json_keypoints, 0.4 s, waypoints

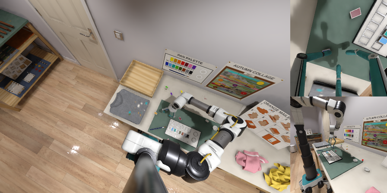R 379 -63 863, -6 12 -99, -99 13 8, 51, tips 0 -32 200, 28 16 199, -28 16 199. Base. Camera 26 14 2038, 33 15 -93, 40 -92 0
{"arm": {"points": [385.9, -77.2, 981.9, 413.9, -67.4, 860.3, 343.7, -57.9, 865.7], "thumb": [0.0, -32.0, 199.8], "index": [27.8, 15.9, 199.4], "middle": [-27.6, 15.8, 199.5]}, "base": [0.0, 0.0, 0.000]}

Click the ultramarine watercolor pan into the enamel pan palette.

{"arm": {"points": [427.6, -45.6, 962.1, 454.9, -31.3, 840.8, 383.7, -31.4, 845.7], "thumb": [0.0, -32.1, 199.7], "index": [28.0, 16.0, 199.3], "middle": [-27.8, 15.8, 199.4]}, "base": [0.1, -0.1, 0.000]}
